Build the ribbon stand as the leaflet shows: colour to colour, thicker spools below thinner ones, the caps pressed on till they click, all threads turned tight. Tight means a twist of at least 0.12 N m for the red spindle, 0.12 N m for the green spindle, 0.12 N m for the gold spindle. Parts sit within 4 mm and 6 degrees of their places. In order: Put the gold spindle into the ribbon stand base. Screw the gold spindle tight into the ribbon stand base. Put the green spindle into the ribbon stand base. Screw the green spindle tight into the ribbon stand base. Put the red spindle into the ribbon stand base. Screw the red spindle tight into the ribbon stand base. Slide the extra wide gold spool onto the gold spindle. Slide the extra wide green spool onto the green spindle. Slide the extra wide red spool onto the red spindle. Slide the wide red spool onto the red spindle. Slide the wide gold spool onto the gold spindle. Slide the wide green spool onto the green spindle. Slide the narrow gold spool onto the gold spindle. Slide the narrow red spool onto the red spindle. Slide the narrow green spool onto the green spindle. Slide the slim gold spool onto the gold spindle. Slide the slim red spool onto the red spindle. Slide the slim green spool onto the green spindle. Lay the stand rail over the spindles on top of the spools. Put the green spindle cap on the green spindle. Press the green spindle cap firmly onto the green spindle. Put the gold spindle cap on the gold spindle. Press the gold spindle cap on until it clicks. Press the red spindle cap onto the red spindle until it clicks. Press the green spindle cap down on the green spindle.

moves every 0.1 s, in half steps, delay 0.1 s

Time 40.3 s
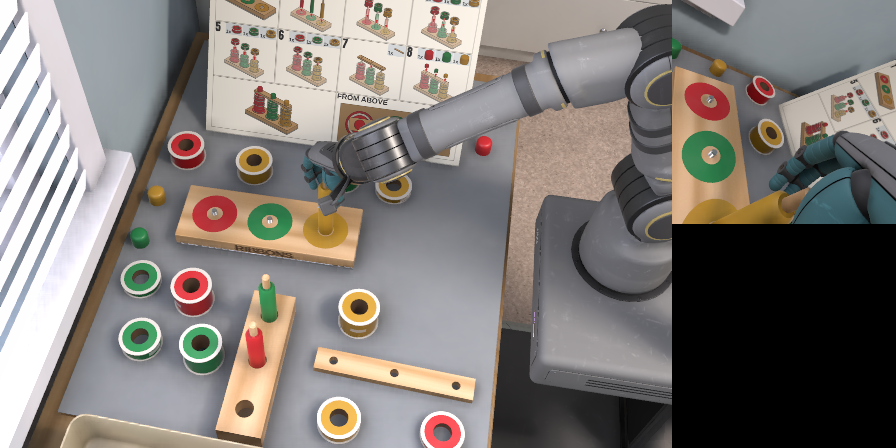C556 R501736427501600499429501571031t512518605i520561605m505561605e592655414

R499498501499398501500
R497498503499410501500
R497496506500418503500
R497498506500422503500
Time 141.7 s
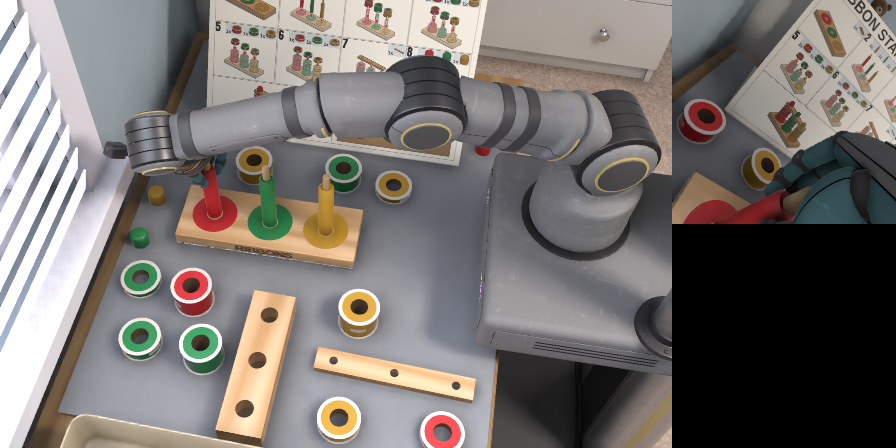C556 R459736433499600500547501588015t511525604i520553605m505553605e527676412

hold
hold
hold
R500500503499502499500t503506499i499498499m500497499
Rt500501500i500499500m500499500
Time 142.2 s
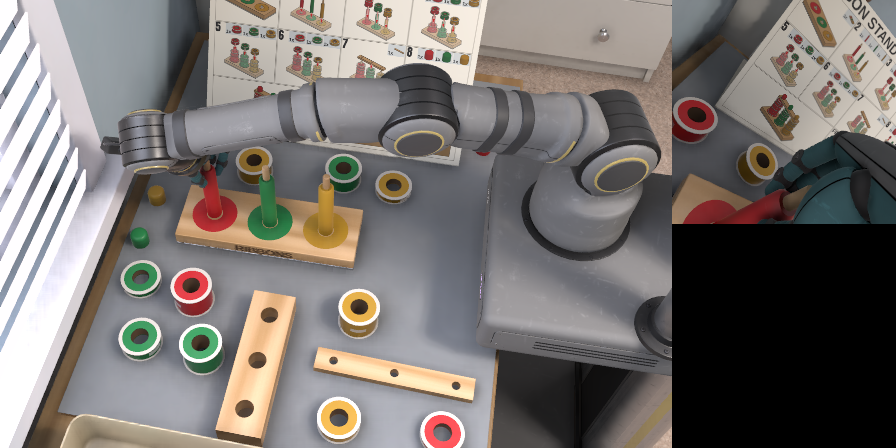C556 R459736433499600500549500587015t512525604i520553605m505553605e526677412

Rt500499500i500501500m500501500
R501498504499496499500t500499500i500502500m500502500
R501498504500472500500t500498500i500503500m500503500
R500498503500444500500t500498500i500503500m500503500
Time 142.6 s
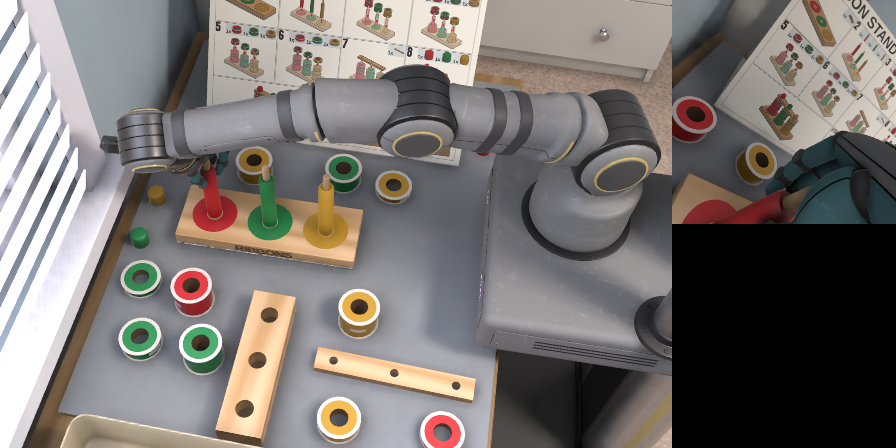C556 R459736434500600500549500587019t511523604i520554605m505554605e527676412

R501498501500416500500t501495500i500505500m500506500
R501498501499396501500t502495500e562392500
R503498500499386501500i500503500
R503498500499380501500t501499500i500502500
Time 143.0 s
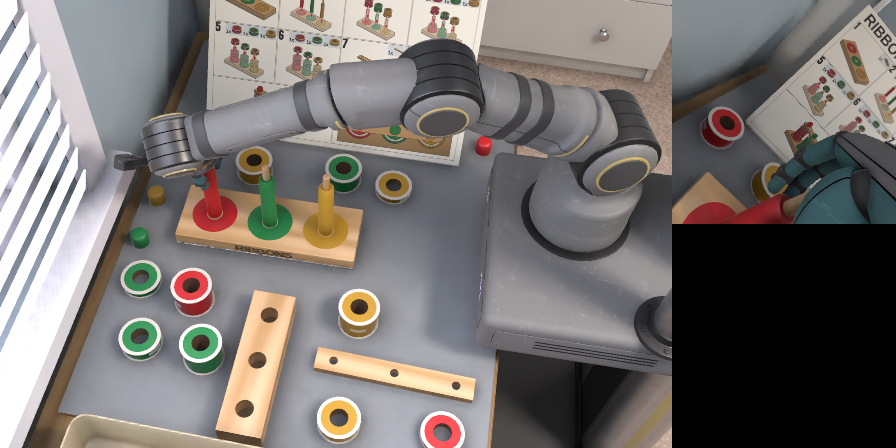C556 R459736434500600500504500600029t512518604i520559605m505560605e536660411

R503500497500380500500
R503500500500380500500
R501500499499380501500
R501500501497382500500
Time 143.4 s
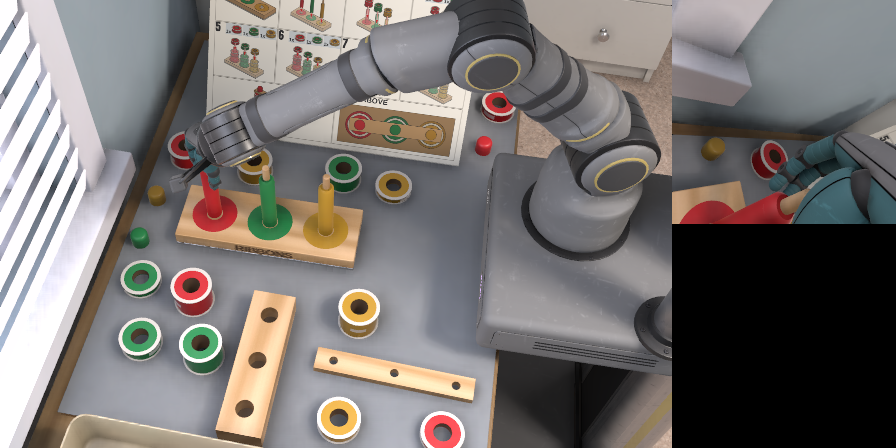C556 R459736434501600500439501579030t513518604i520561605m505561605e546648416

R501500501497392500500
R500498503499408501500
R497496503498438504500
hold
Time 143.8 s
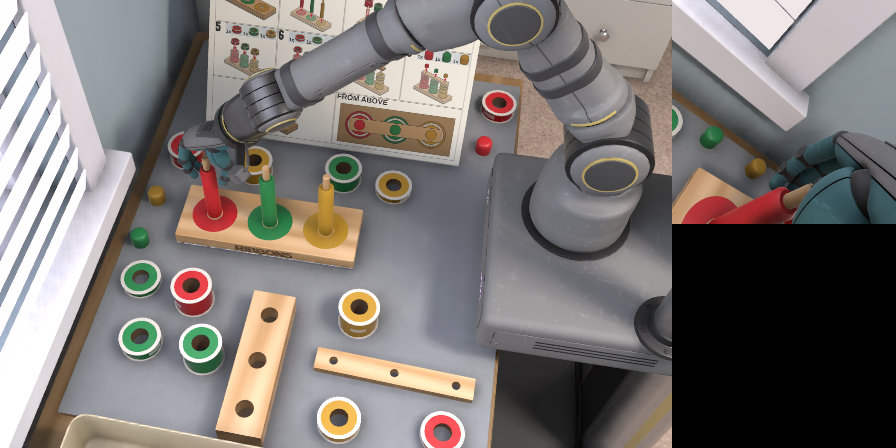C556 R460736434502600500405501531030t513518604i520561605m505561605e550645428

hold
hold
hold
hold
